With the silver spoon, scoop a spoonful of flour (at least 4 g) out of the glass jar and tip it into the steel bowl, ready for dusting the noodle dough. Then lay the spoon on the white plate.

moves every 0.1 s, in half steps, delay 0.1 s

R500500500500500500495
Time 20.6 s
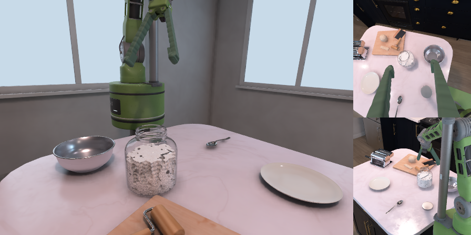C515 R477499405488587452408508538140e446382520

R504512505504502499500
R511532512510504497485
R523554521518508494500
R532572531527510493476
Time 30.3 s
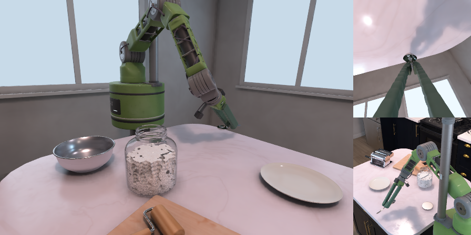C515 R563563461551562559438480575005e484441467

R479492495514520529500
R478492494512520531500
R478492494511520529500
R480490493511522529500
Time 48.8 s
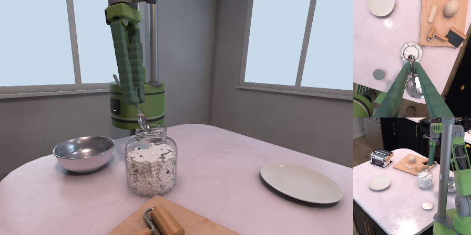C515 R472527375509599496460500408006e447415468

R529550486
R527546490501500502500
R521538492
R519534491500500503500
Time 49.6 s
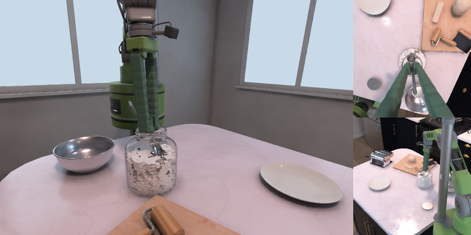C515 R482544370506600498460500408006e454428460

R509522496500500503500
R508520497500500503500
R508520497501500504500
R508522497
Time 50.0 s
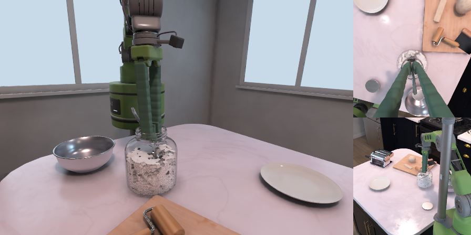C515 R483548370504600498460500408006e456432458

R508520497501500504500
R504518499
R503512498501500502500
R503508500
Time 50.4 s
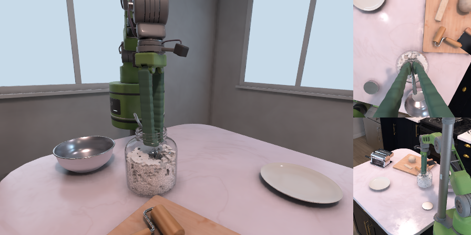C515 R484551369502600499460500408006e457435457

R503504500
hold
hold
hold
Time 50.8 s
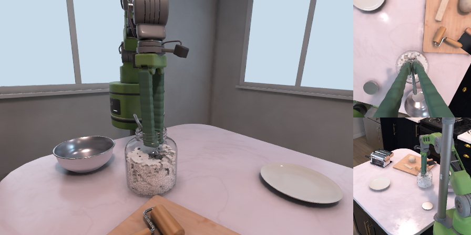C515 R484551369502600499460500408006e457435457

hold
R503500500498500497500
R503498500496500491500
R503496500496500488500
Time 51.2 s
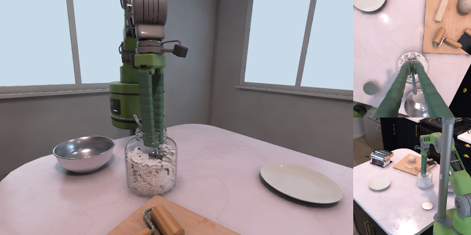C515 R484551369505600497460499408006e456433458

R503492500495500486500
R503492500495500486500
R500490500495500486500
R498490501495500486500
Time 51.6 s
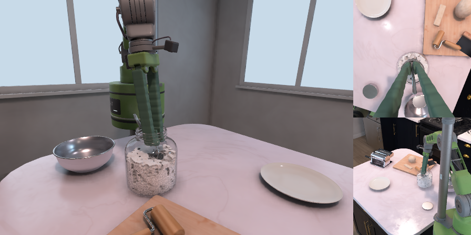C515 R485550369515599494460500408006e452428460

R498488501493500488500
R497488502493500488500
R496486501495500486500
R496488501497500485500
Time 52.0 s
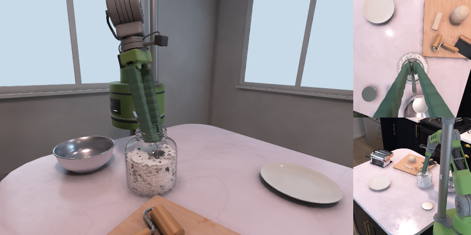C515 R484547369526596488460500408006e448423462

R496488501495500486500
R495488504496500488500
R495488504496500488500
R494488502496500488500
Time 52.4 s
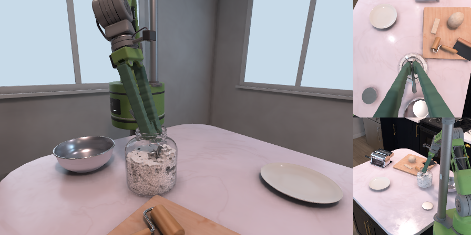C515 R483545370533593486460500408006e444419464

R494488502496500488500
R495488504495500489500
R494488502495500489500
R491488504497500492500
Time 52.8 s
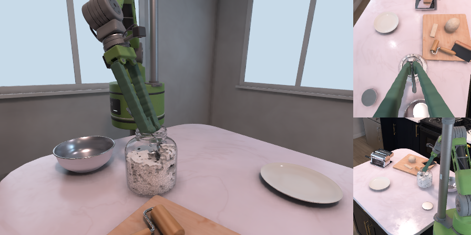C515 R482542370541590482460500408006e440416466

R489486505499500496500
R488484504
R486486505
R485490506
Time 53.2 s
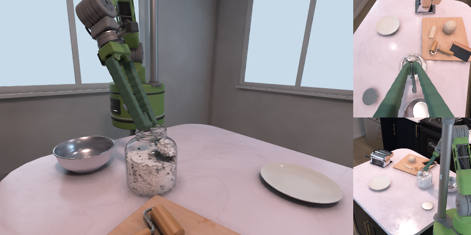C515 R479539372542589481460500408006e438414468

R483490507499500498500
R480490510499500496500
R477492509497500492500
R475496510496500488500
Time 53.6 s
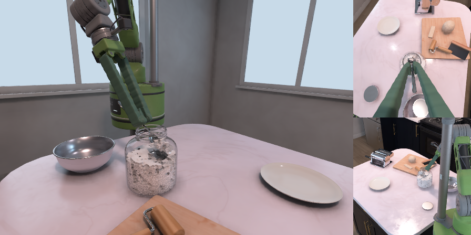C515 R474537374546586479460500408006e434412470

R474498512493498483500
R472498513491498477500
R473496514490500473500
R477496512489500468500
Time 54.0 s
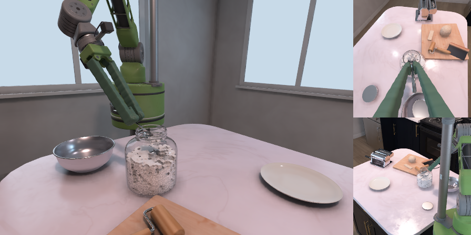C515 R469537377561575474460500408006e426411471

R483496510488498467500
R486492505486498468500
R488488504488500469500
R491484504488500469500
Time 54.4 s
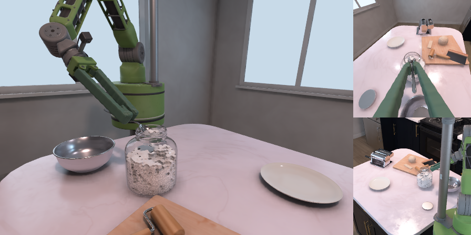C515 R466534378576556467460500408006e416415468

R491484504486500468500
R480484507487502472500
R463484514489504478500
R448488523495506489500
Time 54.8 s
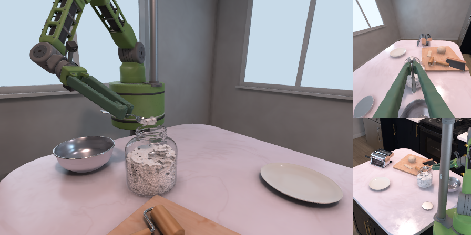C515 R460531380584538461458500409006e408421466

R437494529500506497500
R434496531502506503500
R431498531502506503500
R432498530504508505500
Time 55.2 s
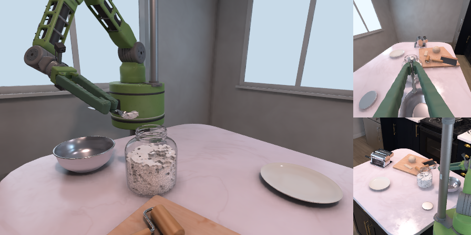C515 R447530386581539457453500412006e400418471

R432496530504508505500
R432496530504506505500
R432498530502506503500
R433502527502506503500
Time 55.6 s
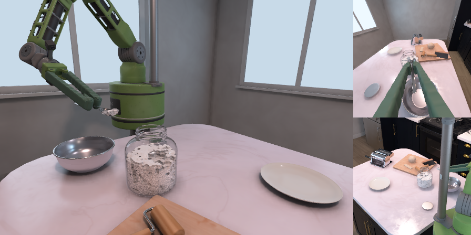C515 R432530392577542453448500414006e393414478

R437508526504506505500
R442518522504506505500
R450528519504506505500
R462540516504504505500
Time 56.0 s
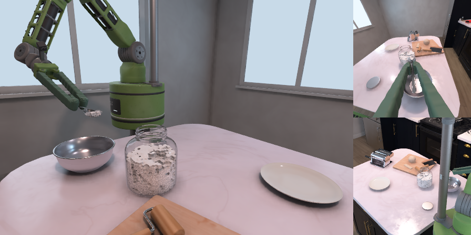C515 R419533397574546450444500417006e387414481

R472546513505502506500
R479552508505502506500
R485550506504500505500
R489546505504500505500
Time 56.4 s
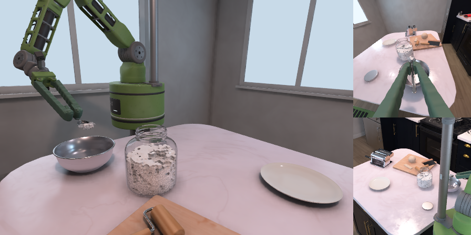C515 R414544400572549451444501417006e383419479

R491538501
R496522501
R498506501500500503500
hold
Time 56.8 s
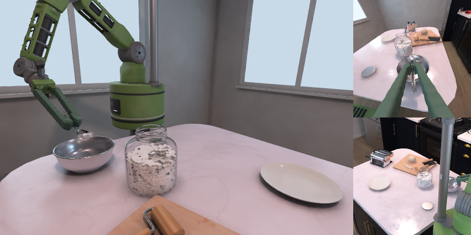C515 R413549400571552452444500417006e381422478

hold
hold
hold
hold
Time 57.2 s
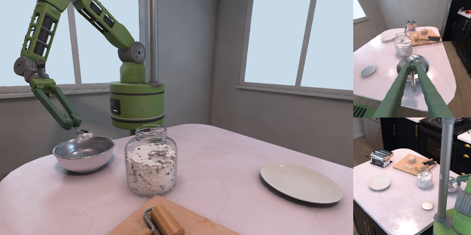C515 R413549400571552452444500417006e382421478

R503510500505502506500
R506520501509502513500
R511524502512500516500
R510526503511500519500
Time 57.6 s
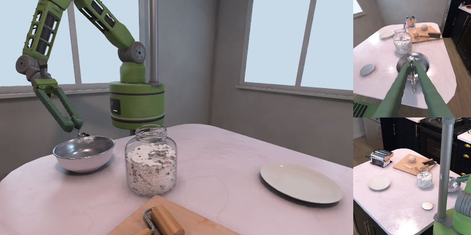C515 R414553400566559454443500418006e385419477

R510528503513500521500
R511528502514500519500
R513528501513500518500
R511528502513500518500
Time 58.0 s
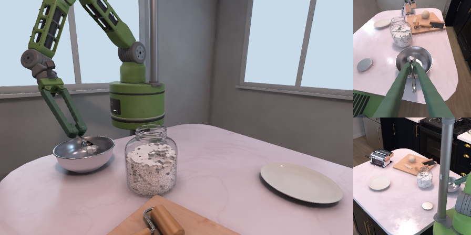C515 R417559401557572461443500418006e393416476

R511524502512500516500
R512518499509500516500
R512506496513500521500
R514492492518500524500
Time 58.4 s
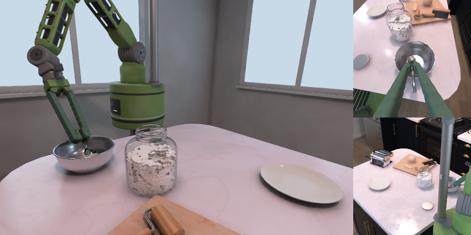C515 R419563401547582468443500418006e401413475

R518484487520500527500
R519486486520500530500
R519488486518500529500
R519490486517500527500
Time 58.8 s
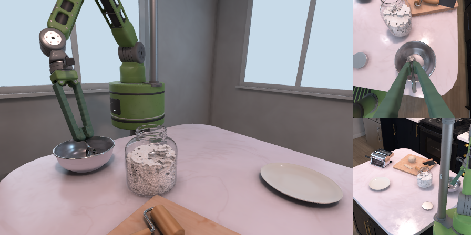C515 R423560398528594481443500417006e414409475

R515492489513500521500
R510494493509500513500
R505496496506502508500
R505498496506502508500
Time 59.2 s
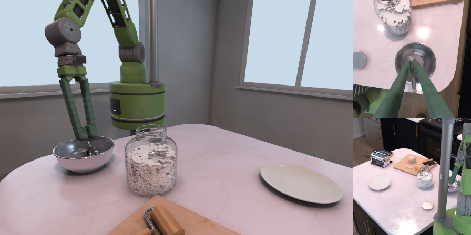C515 R426558396517598488443500418006e421409473

R508498497507500510500
R506496495507500510500
R506496495504500509500
R506498495504500509500
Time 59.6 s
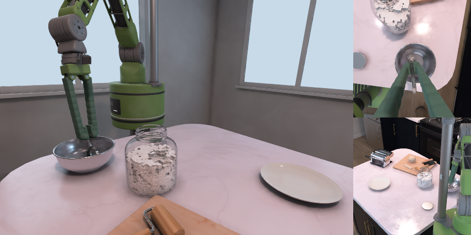C515 R427558395510599493443500418006e425410471

R509498496507500510500
R508498494507500510500
R505496494506500508500
R505496496506500508500
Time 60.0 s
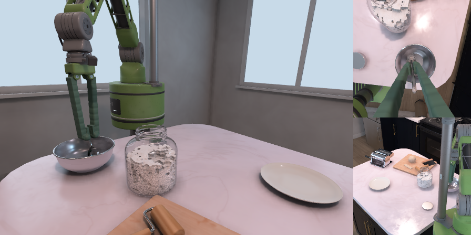C515 R429557394503600498443500418006e428412469

R508498497506500508500
R508498494504500509500
R506498495504500509500
R505498496504500509500
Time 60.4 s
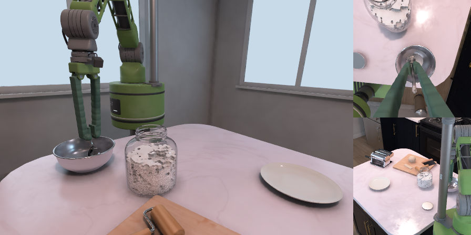C515 R430557393496600502443500418006e432414467

R505500496506500508500
R506498495506500508500
hold
hold
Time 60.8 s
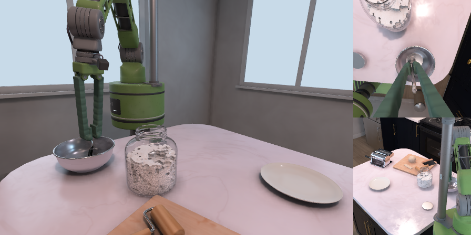C515 R431556392491599506443500418006e435417465

R500500500
hold
hold
hold
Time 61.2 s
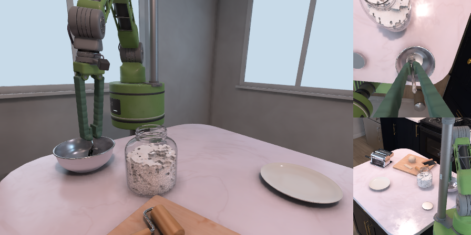C515 R431556392491599505443500418006e435417465

hold
hold
hold
hold
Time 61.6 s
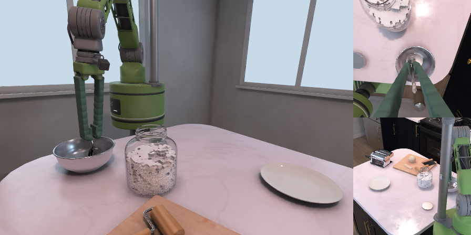C515 R431556392491599505443500418006e435417465

R498500501
R497498502
R495498504
R495498504
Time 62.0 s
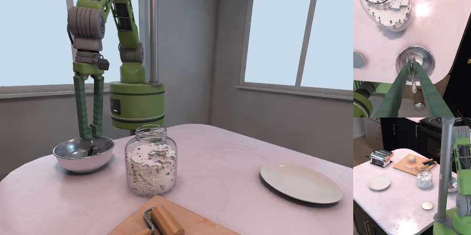C515 R430556393492599505443500418006e434416466

R495498504
R497496502
R497496502
R495498504
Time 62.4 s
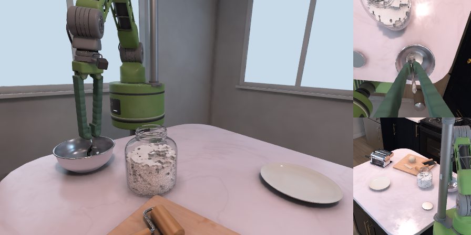C515 R430556393491599505443500418006e434416466

R495498504
R495496504
R495494504
R495492504
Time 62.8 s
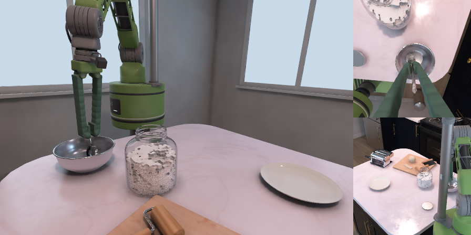C515 R429555394492600505443499418006e433415467

R495490504
R497490502
R497490502
R497488502
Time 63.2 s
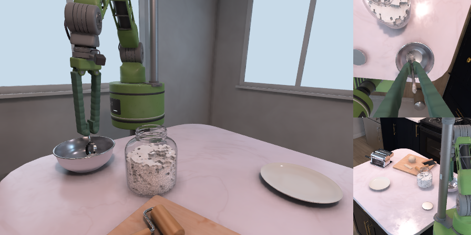C515 R428553395491599505443500418006e433414468

R495484504
R494478505499500498500
R484460509495500489500
R476440515489500481500
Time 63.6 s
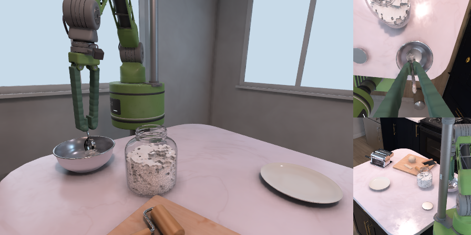C515 R425546396496600502443500418006e431409472

R469422522484500475500
R474414519484498475500
R501422487491490481500
R533436454499480488500
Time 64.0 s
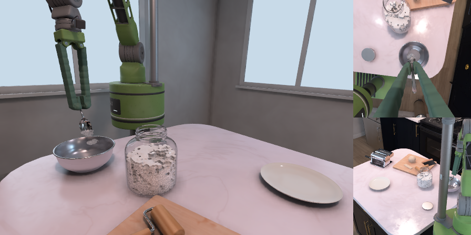C515 R422530398512599492446499416006e423398486

R559452432502472493500
R571462428500468493500
R576464432497466492500
R580464437496464491500
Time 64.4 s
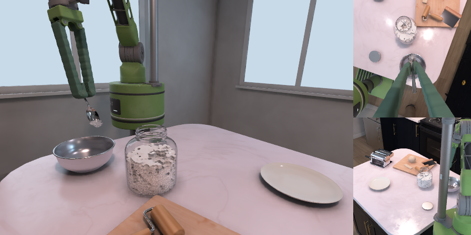C515 R436520383517598496467502406006e427405476

R582464443496464491500
R583464451496464491500
R585470460496466491500
R579478469496466491500
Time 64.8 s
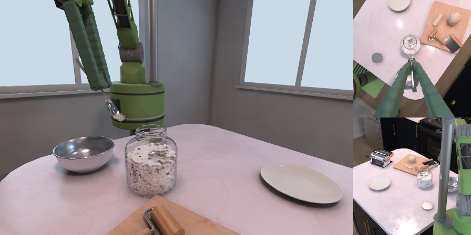C515 R454513372523597500494502400006e433415467

R560496481497474492500
R536512488498484494500
R518512494
R506506498500498497500
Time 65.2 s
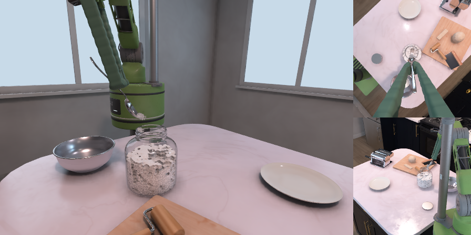C515 R464514369527596502508500400006e436421462

R500498500499500498500
hold
hold
hold
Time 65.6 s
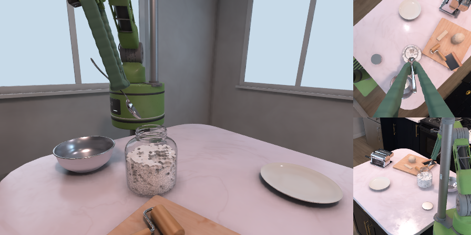C515 R464513369528596502508500400006e436420463

hold
hold
hold
R511520502
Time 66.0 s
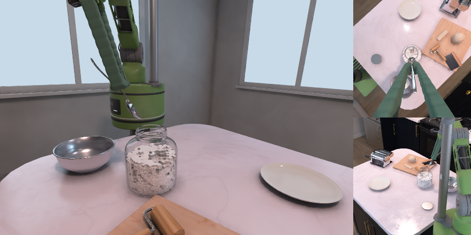C515 R464514369527596502508500400006e436420463

R522540503
R531552502
R533552501500500503500
R534556502
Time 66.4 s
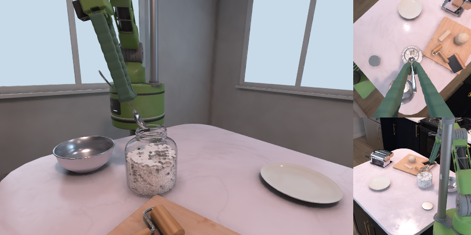C515 R469524369527596502508500400006e439423461

R534554502498500504500
R531550502498500504500
R527544503498500504500
R524540502500500503500
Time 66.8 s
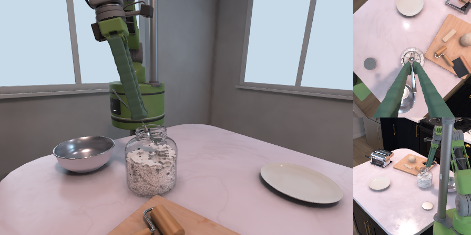C515 R477536370523597502508500400006e444426460

R521534502
R518530501
R517528503498500501500
R514526502500500503500
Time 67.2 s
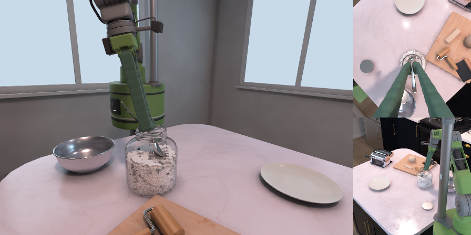C515 R481542370522597502508500400006e446428458

R513524501500500503500
R510522500500500503500
R507520502500500503500
R507520502498500504500
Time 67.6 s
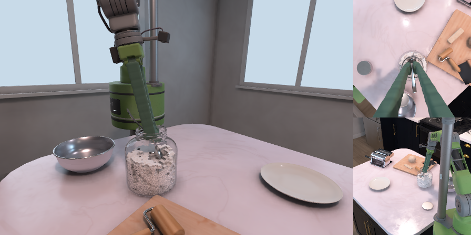C515 R483547371520598501508500400006e449431458

R507520500499500506500
R507520500
R507520500501500504500
R504512499
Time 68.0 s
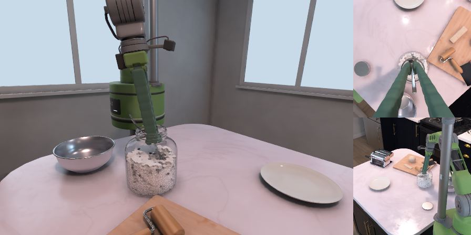C515 R484551370517599501508500400006e451433457

hold
hold
R498502501
hold
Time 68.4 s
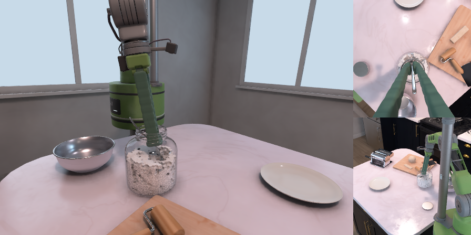C515 R484551371517599501508500400006e451433457

hold
hold
R500498500501500494500
R503496500502500489500
